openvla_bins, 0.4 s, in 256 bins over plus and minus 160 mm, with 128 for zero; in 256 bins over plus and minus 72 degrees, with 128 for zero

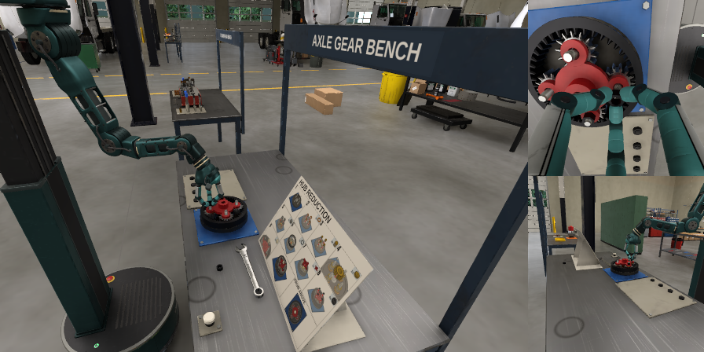R -209 100 1058, 0 88 48, -96 -14 25, 12, tips 0 -14 151, 12 7 151, -13 8 151. Base. Camera 708, 2 -87 -49

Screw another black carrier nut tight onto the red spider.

129 124 125 128 128 128 0 128 128 128 128 128 128 128 128 128 128 128 128
